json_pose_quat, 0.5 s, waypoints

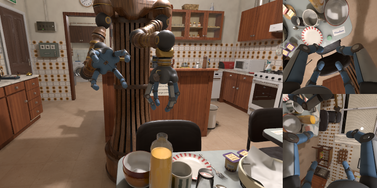R 862 -151 1142, 91 24 -34, 41 -62 67, 148, tips 0 -84 179, 83 0 179, 0 83 179, -83 0 179. L 840 72 991, 0 0 -100, 27 -96 0, 64, tips 0 42 179, 42 0 179, 0 -42 179, -42 0 178. Camera 1525 -112 1222, -96 12 -25, 12 99 1
{"right": {"position": [0.862, -0.151, 1.142], "rotation": [0.150, 0.709, 0.407, 0.555], "gripper": 0.148, "thumb": [0.000, -0.084, 0.179], "index": [0.083, 0.000, 0.179], "middle": [0.000, 0.083, 0.179], "ring": [-0.083, 0.000, 0.179]}, "left": {"position": [0.840, 0.072, 0.991], "rotation": [0.001, 0.991, 0.134, -0.001], "gripper": 0.064, "thumb": [0.000, 0.042, 0.179], "index": [0.042, 0.000, 0.179], "middle": [0.000, -0.042, 0.179], "ring": [-0.042, 0.000, 0.178]}}

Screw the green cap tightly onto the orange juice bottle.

{"right": {"position": [0.862, -0.152, 1.021], "index": [0.084, 0.000, 0.179], "middle": [0.000, 0.084, 0.179], "ring": [-0.084, 0.000, 0.179]}, "left": {"position": [0.840, 0.072, 0.871], "gripper": 0.065, "index": [0.043, 0.000, 0.178], "middle": [0.000, -0.043, 0.178]}}
